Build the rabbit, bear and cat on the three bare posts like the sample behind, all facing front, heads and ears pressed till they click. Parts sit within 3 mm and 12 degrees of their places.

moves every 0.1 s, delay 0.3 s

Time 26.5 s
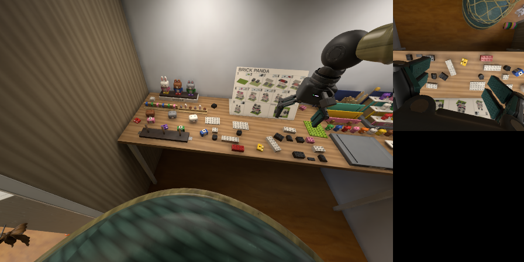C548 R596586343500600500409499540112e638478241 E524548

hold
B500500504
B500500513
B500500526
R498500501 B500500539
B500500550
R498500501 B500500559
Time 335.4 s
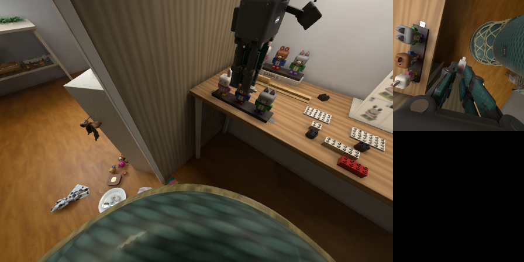C550 R531541326500600500435500424016e630472257 E515550

R499500500 B502499491
hold
hold
hold
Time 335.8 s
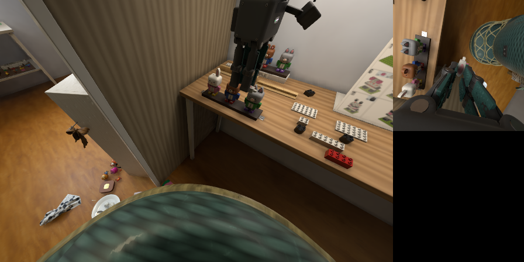C550 R531541326500600500435500424016e630472258 E515550

hold
hold
R507501502500501500500 B500500500
R517503504500503500500
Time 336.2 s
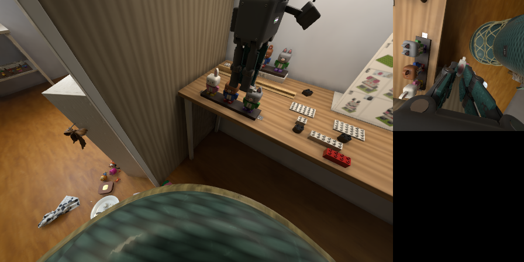C550 R531541326500600500435500424016e630472258 E515550

R534507507500510500500
R547510509500520500500e525512480
R556512512500530500500e526514476
R560514516501537499500e531522483
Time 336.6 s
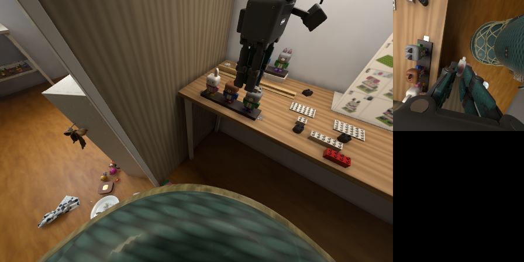C550 R536542327500600500432500427016e632473257 E515550

R559517521501541499500e528522488
R557521526500542499500e517514491
R551524531500541499500e507506496
R546527537501541499500e500501504
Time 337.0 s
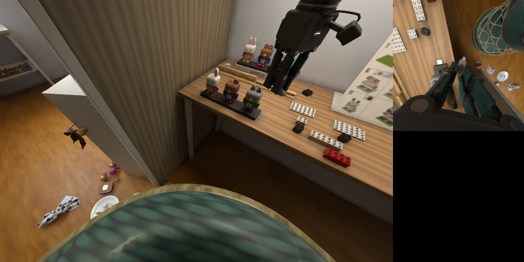C550 R557547332499600500409499458016e644480249 E515550

R540530543501542499500e494497514
R535532545500542499500e489496523
R531534547501541499500e485496529
R528536547501538499500e485498532
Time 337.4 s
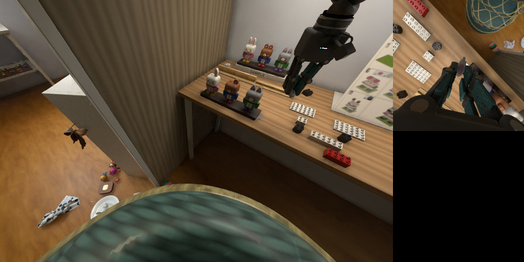C550 R580558346499600500402499519016e649485247 E515550

R523543539501528499500e489504533
R516550528501518499500e495509530
R508546515501509500500e495506522
R502535506e494501514
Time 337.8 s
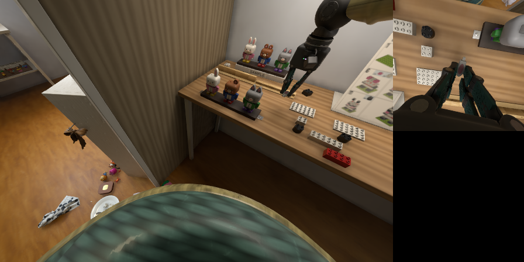C550 R596575367499600500433500575016e644484259 E515550

R499522501
R499512500501500499516
hold
hold
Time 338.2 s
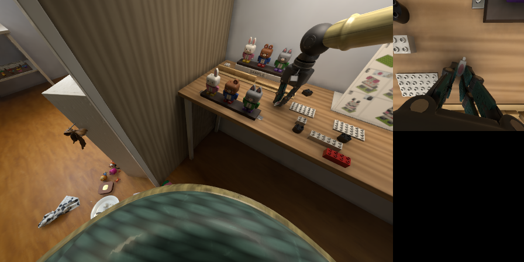C550 R599592373499600500442499582016e641487270 E515550

hold
hold
R499493500
R499486500498500503500
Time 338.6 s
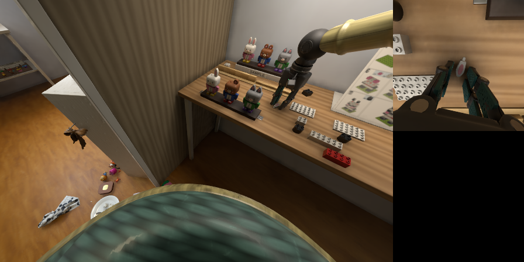C550 R599595373500600501443499582032e640487271 E515550

R499483499491500513500
R499485499483500524500e531538509
R501489501478500531500e533550518
R502489502476500534500e527552524
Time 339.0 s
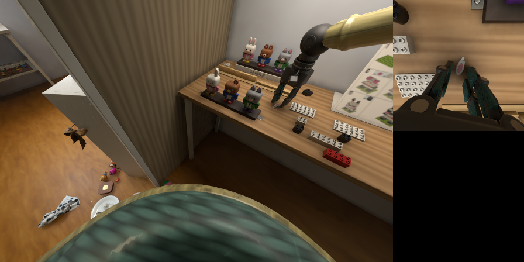C550 R598591373496600498442499582032e641487270 E515550

R502489503476500535500e520551527
R504491503477500534500e516550528
R505499503481500528500
R503505502486500520500
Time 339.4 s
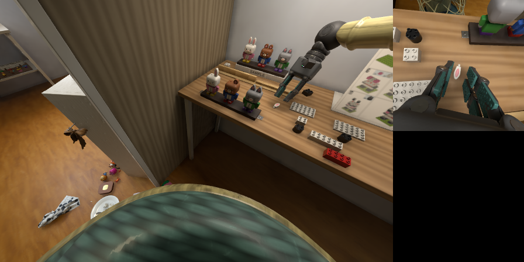C550 R599585373454583468443500582032e653504276 E515550

R500505501492500511500
R499502500
hold
hold
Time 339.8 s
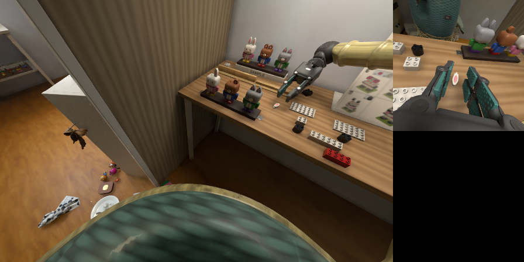C550 R601585374430554452443499582032e657522286 E515550

hold
hold
R496505498500501500497
R493510495
R491512494
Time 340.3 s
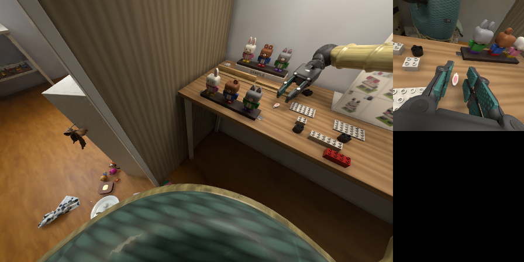C550 R601585374429550451443500582032e657524287 E515550

R491512494
R492510496500501499500
R495506497500501500478
R497502498500500500500
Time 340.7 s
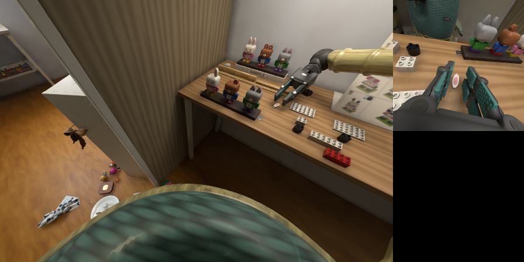C550 R598589372428550451444499583029e658524287 E515550

R499501500
hold
R500500500
R500494500
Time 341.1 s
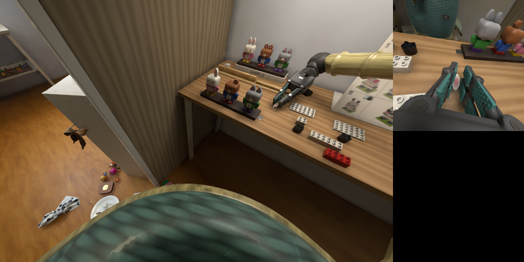C550 R596592371428550452444500583016e659524286 E515550

R500485501
R501472503502500498500e498489494
R503464505506500495500e496482491
R507470509515499486500e493471486
